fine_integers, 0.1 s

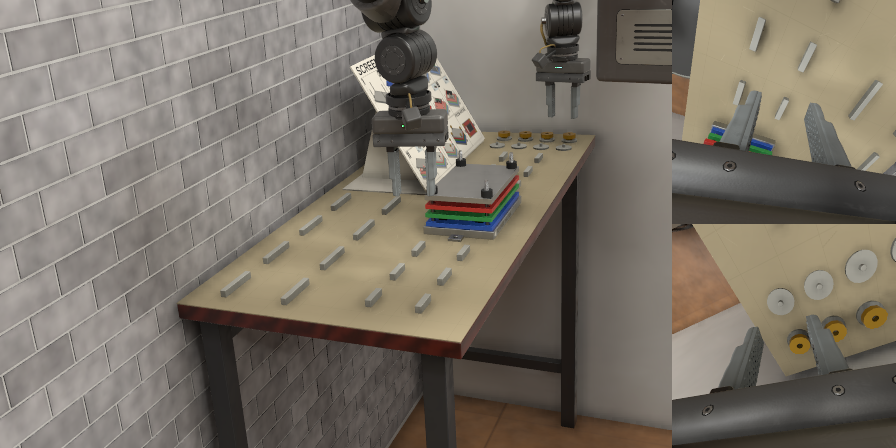R 445 -504 85, -1 1 -100, 100 -2 -1, 44. L 400 235 142, 0 0 -100, 94 35 0, 44. Base. Camera -280 1343 569, 57 -75 -35, -81 -58 -9
44517,-50424,8515,-22360,-21952,-10,4351,40002,23454,14164,17929,25787,-31,4363,0,0,0

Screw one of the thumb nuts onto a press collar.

45140,-54284,5583,-21942,-22510,-6,4351,40041,23455,14189,17930,25791,-33,4363,-1,0,-1
